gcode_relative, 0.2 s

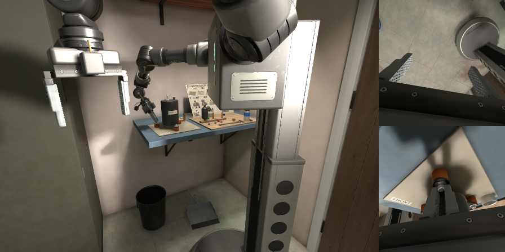R 456 -519 59, -46 0 -89, 0 -100 0, 12. L 402 300 283, 0 -1 -100, -73 -69 0, 110. Base. Camera 206 650 356, 2 -96 -28, -100 -1 -3

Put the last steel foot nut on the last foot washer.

T1 G91 G1 X-0.1 Y-0.5 Z0.4 A-0.3 B0.0 C-22.0 S2.7
